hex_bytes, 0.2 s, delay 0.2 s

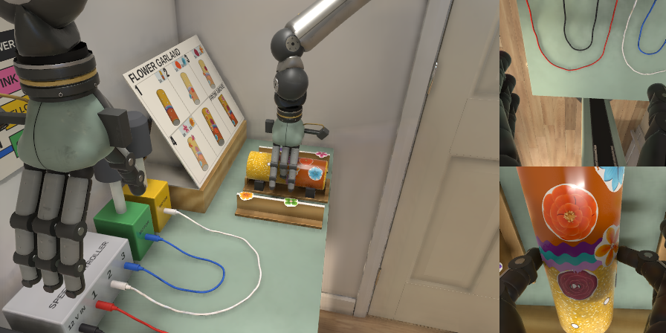R 99 486 800, 3 100 10, -24 10 -97, 68, tips 0 -48 145, 23 78 145, 0 38 140, -23 82 144. L -158 249 294, 0 100 0, 25 0 97, 126, tips 0 76 145, 23 -74 147, 0 -74 147, -23 -74 147. Base. Camera 556, 0 52 85, 100 0 0

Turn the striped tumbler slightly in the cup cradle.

8008008008008008007208007E67FF80081280180081D806800800800800800800800800800000800800800800800800800800800800800800800800800
